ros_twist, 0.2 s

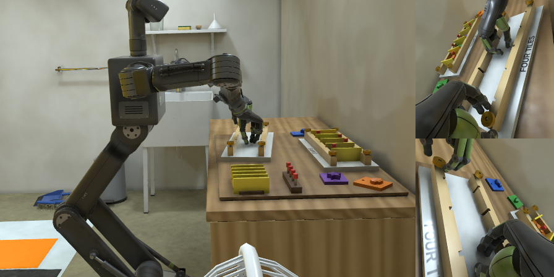R 434 24 45, 2 2 -100, 79 61 2, 16, tips 14 31 124, 24 62 125, 6 62 125, -10 41 66, -22 39 59. L 406 242 80, 0 0 -100, -65 76 0, 33, tips 15 -22 125, 23 -71 125, 6 -71 126, -10 -40 66, -21 -39 60. Base. Camera 311 -1806 445, -2 98 -21, 100 2 -3

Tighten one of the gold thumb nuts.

right_twist: {linear: {x: -0.005, y: -0.001, z: -0.040}, angular: {x: 0.01, y: -0.01, z: 0.00}}
right_gripper: {position: 0.015}
right_thumb: {thumb_x: 0.000, thumb_y: 0.000, thumb_z: 0.000}
right_index: {index_x: 0.000, index_y: 0.000, index_z: 0.000}
right_middle: {middle_x: 0.000, middle_y: 0.000, middle_z: 0.000}
right_ring: {ring_x: 0.000, ring_y: 0.000, ring_z: 0.000}
right_little: {little_x: 0.000, little_y: 0.000, little_z: 0.000}
left_twist: {linear: {x: 0.002, y: -0.002, z: -0.004}, angular: {x: -0.02, y: 0.00, z: -0.02}}
left_gripper: {position: 0.031}
left_thumb: {thumb_x: 0.000, thumb_y: -0.018, thumb_z: 0.000}
left_index: {index_x: 0.000, index_y: 0.018, index_z: 0.000}
left_middle: {middle_x: 0.000, middle_y: 0.015, middle_z: 0.000}
left_ring: {ring_x: 0.000, ring_y: 0.000, ring_z: 0.000}
left_little: {little_x: 0.000, little_y: 0.000, little_z: 0.000}
cmd_vel: {linear: {x: 0.000, y: 0.000}, angular: {z: 0.00}}
